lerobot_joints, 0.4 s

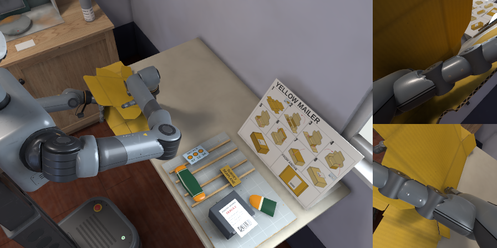R joints 63 33 -77 93 67 -73 8, 513 -15 917, -20 -46 -87, 37 78 -50, 96, tips 123 0 31, 34 148 90, 6 153 101, -22 146 96. L joints -21 31 -20 110 51 -11 -33, 475 197 828, 49 -24 -84, -74 39 -55, 92, tips 124 -2 32, 29 -110 122, 6 -111 123, -18 -108 120. Torso joints 756. Base. Camera 21 -731 2019, 41 42 -81, 71 -70 0
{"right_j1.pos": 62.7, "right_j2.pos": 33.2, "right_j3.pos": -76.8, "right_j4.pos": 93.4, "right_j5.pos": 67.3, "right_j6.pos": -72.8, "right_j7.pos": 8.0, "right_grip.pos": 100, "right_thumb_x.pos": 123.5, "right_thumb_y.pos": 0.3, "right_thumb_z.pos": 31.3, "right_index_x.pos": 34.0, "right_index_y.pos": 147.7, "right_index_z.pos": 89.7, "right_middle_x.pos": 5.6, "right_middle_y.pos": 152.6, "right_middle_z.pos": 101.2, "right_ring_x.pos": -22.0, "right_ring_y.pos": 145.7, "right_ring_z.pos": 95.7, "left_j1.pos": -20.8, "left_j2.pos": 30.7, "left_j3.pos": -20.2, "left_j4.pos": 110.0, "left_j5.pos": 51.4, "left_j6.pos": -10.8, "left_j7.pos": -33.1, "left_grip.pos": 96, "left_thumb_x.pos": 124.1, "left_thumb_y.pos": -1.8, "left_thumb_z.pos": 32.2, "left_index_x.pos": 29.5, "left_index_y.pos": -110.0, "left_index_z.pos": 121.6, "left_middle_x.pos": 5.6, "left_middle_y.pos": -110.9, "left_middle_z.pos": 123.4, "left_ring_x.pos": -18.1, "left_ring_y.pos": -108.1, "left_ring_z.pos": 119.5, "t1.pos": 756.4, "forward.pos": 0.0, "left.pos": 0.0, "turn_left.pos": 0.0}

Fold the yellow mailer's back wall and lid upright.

{"right_j1.pos": 61.4, "right_j2.pos": 37.4, "right_j3.pos": -74.3, "right_j4.pos": 96.6, "right_j5.pos": 68.4, "right_j6.pos": -69.7, "right_j7.pos": 3.7, "right_grip.pos": 100, "right_thumb_x.pos": 123.5, "right_thumb_y.pos": 0.3, "right_thumb_z.pos": 31.4, "right_index_x.pos": 32.7, "right_index_y.pos": 137.1, "right_index_z.pos": 101.8, "right_middle_x.pos": 5.6, "right_middle_y.pos": 153.0, "right_middle_z.pos": 101.0, "right_ring_x.pos": -22.3, "right_ring_y.pos": 146.8, "right_ring_z.pos": 93.5, "left_j1.pos": -20.4, "left_j2.pos": 29.6, "left_j3.pos": -20.0, "left_j4.pos": 109.1, "left_j5.pos": 50.0, "left_j6.pos": -14.0, "left_j7.pos": -32.6, "left_grip.pos": 80, "left_thumb_x.pos": 123.6, "left_thumb_y.pos": -0.3, "left_thumb_z.pos": 31.1, "left_index_x.pos": 28.4, "left_index_y.pos": -103.0, "left_index_z.pos": 124.2, "left_middle_x.pos": 5.6, "left_middle_y.pos": -96.5, "left_middle_z.pos": 125.9, "left_ring_x.pos": -18.1, "left_ring_y.pos": -104.5, "left_ring_z.pos": 122.6, "t1.pos": 755.3, "forward.pos": -0.1, "left.pos": 0.0, "turn_left.pos": 0.1}
